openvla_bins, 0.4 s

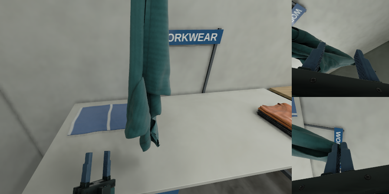R -10 -381 197, -15 -10 98, -32 -94 -15, 4. L -149 185 400, -4 -94 34, -53 -27 -80, 58. Base. Head -8 30. Camera 1452, 0 -87 -50

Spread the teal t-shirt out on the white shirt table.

127 118 120 137 128 129 9 139 122 119 153 97 137 129 128 128 128 128 128
